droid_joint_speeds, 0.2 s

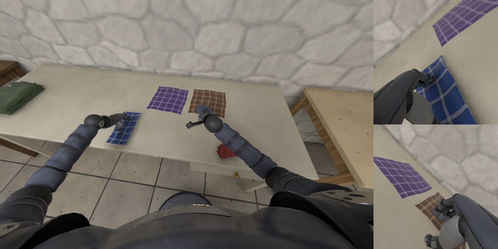R joints 19 25 -40 106 -6 -60 45, 574 -118 878, 34 3 -94, 94 8 34, 40, tips 15 19 125, 21 74 126, 4 74 125, -13 74 121, -28 77 109. L joints 23 43 -29 84 44 -49 6, 585 337 814, 2 -1 -100, -98 20 -2, 96, tips 16 8 123, 21 -104 125, 4 -106 125, -13 -107 121, -28 -104 102. Torso joints 753. Base. Head -5 55. Camera 121 -7 1454, 57 -5 -82, -9 -100 0

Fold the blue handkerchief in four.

[0.00, 0.00, 0.00, 0.00, 0.00, 0.00, 0.00, 0.58, 0.000, 0.000, 0.000, 0.000, 0.000, 0.000, 0.000, 0.000, 0.000, 0.000, 0.000, 0.000, 0.000, 0.000, 0.000, 0.00, 0.00, 0.00, 0.00, 0.00, 0.00, 0.00, 0.01, 0.000, 0.000, 0.000, 0.000, 0.000, 0.000, 0.000, -0.003, -0.001, 0.000, 0.000, 0.000, 0.000, 0.000, 0.000, 0.000, 0.000, 0.000, 0.00, 0.00, 0.00]
